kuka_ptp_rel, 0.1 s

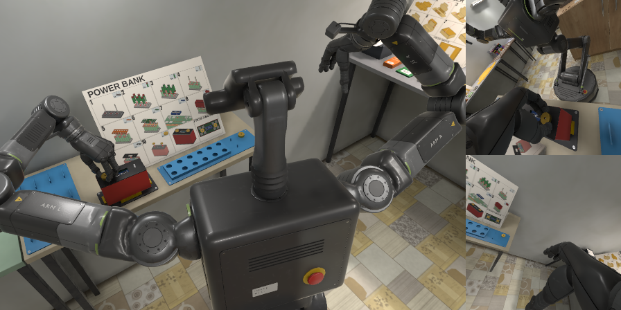R joints 137 68 -69 116 -79 110 -130, 360 -297 339, 0 0 -100, 100 0 0, 96, tips 15 -12 123, 21 106 124, 4 106 125, -13 107 122, -28 104 102. L joints 129 67 -119 88 137 -97 -102, 412 367 103, 1 0 -100, 52 85 0, 16, tips 16 -32 124, 24 -63 125, 6 -62 125, -10 -43 56, -22 -42 51. Torso joints 187. Base. Camera -308 160 761, 71 -18 -67, -27 -96 -2

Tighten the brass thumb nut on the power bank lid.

L: PTP_REL {A1 0.06, A2 -0.86, A3 -0.36, A4 -0.17, A5 -0.40, A6 -0.92, A7 -1.89}
L: GRIP(1.7)
L: SET_thumb({thumb_x 0.1, thumb_y 8.1, thumb_z 2.1})
L: SET_index({index_x 0.0, index_y -3.0, index_z 0.2})
L: SET_middle({middle_x 0.0, middle_y -3.0, middle_z 1.0})
